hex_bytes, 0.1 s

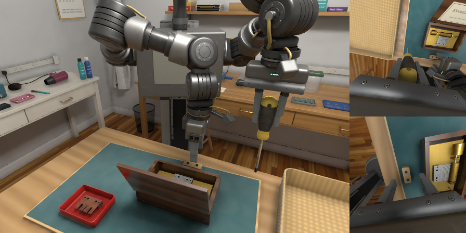R 64 399 530, -2 100 -1, -32 -2 -95, 62. L 202 228 421, 1 100 0, -89 1 45, 33. Camera 488, 0 47 88, 100 1 0

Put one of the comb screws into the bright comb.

7FA7FB83C7F1807810707800800800800800800FEF
